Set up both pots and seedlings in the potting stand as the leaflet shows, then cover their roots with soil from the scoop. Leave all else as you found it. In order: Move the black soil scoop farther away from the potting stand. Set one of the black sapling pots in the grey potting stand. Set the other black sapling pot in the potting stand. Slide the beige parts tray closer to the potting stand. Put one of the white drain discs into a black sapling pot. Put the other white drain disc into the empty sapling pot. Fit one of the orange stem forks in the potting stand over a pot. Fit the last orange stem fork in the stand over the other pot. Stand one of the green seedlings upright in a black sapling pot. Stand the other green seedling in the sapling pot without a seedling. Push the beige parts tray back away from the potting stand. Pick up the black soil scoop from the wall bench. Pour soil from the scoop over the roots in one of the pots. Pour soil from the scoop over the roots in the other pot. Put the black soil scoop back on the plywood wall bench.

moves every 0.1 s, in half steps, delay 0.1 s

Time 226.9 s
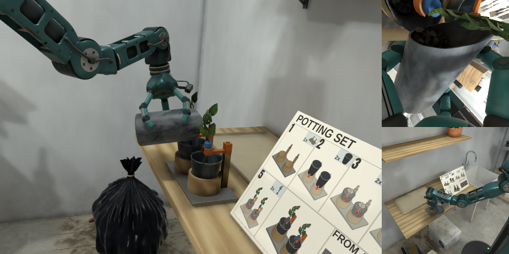C519 R491579487520577439493439421102t500426650i546527653m456526653e439532455

R494496522502528504500
R497496503502504504500
R504494483501480502500
R506496474501468502500
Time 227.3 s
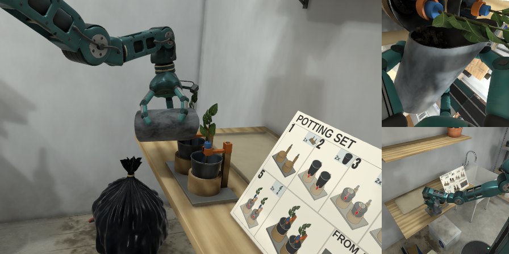C519 R490579491509577437482439423102t500426650i546527653m456526653e442526460

R509494479503472503500
R501496497502494504500
R495496515499518503500
R492496523499530503500
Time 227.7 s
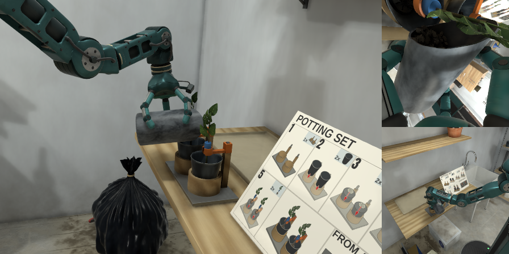C519 R491579486518577439495439421102t500426650i546527653m456526653e440531455

R493496520501528502500t500526502i488493499m510494499
R497494503503506501500
R503494486503480503500
R507496475502468504500
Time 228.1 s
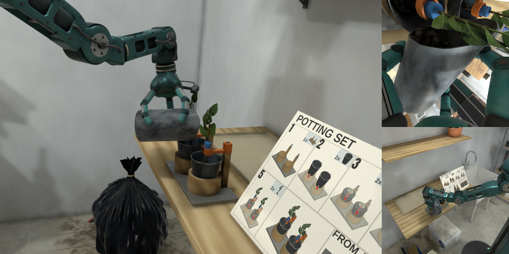C519 R490579490508577437483438423103t500426650i546527653m456526653e443525460

R509496479501470502500
R502496495501494502500
R495496513500518504500t500527502i487492498m511494498
R492494523500530504500
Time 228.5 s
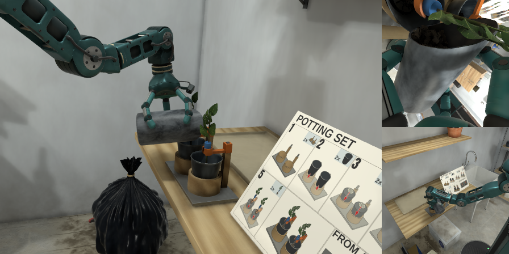C519 R492579486518578439497439421103t500426650i546527653m456526653e441531456

R493494520501528502500
R499496503503506501500
R503496486502480504500
R507496475502468504500
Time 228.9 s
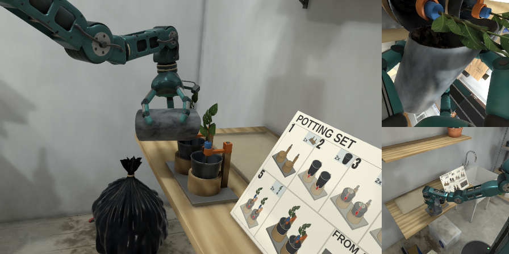C519 R491579490507577437486439422102t500426650i546527653m456525653e443524459

R510494481501470502500
R502496495501494502500
R495496513501520502500
R491496521501530502500
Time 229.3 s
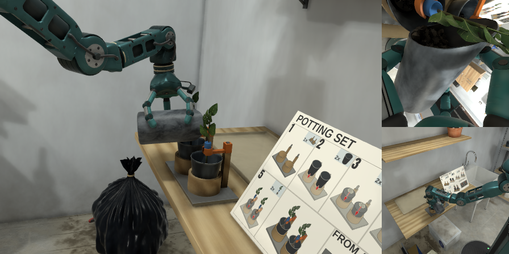C519 R492579486516578439499439421102t500426650i546527653m456525653e442529456

R493494520502528504500
R499494503502506504500
R504494488501482502500
R502498484501482502500
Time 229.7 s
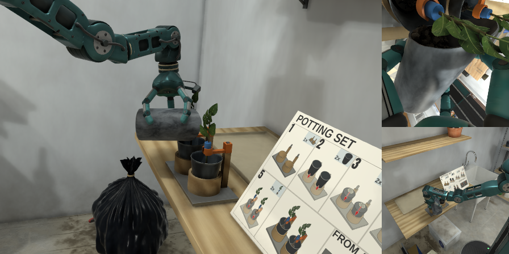C519 R491578490506578438488438422102t500426650i546527653m456525653e445523460

hold
hold
R499496503
hold
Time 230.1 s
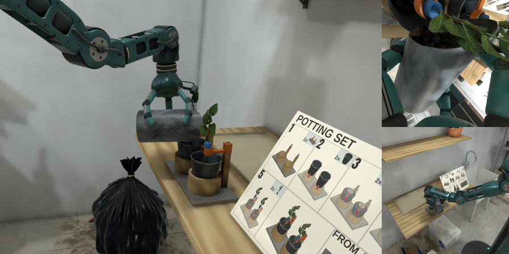C519 R492579488511578438494438421102t500426650i546527653m456525653e443526458

hold
hold
hold
hold
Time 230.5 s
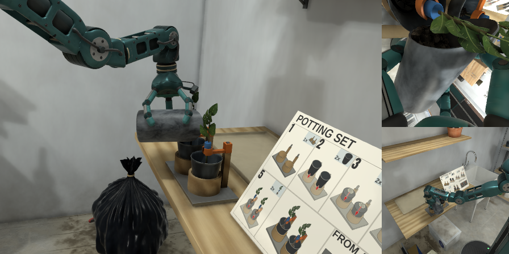C519 R492579488511578438494438422102t500426650i546527653m456525653e443526458

hold
hold
hold
hold
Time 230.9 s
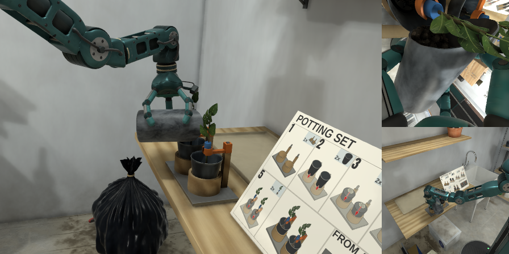C519 R492579488510578438494438422102t500426650i546527653m456525653e443526458

hold
hold
hold
hold
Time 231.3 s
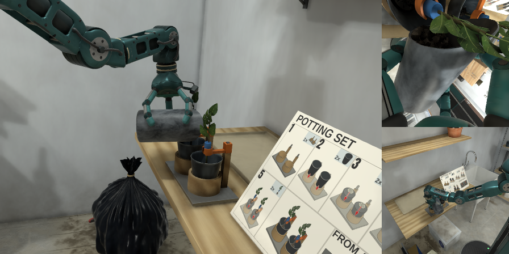C519 R492579488510578438494438421102t500426650i546527653m456525653e443526458

hold
hold
hold
hold
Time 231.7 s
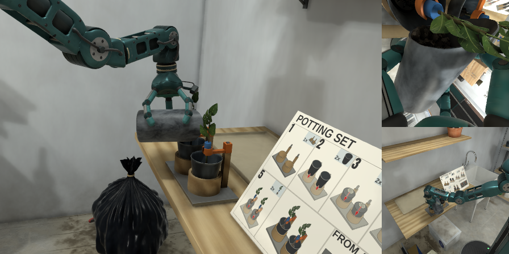C519 R492579488510578438494438422102t500426650i546527653m456525653e443526458

hold
hold
hold
hold
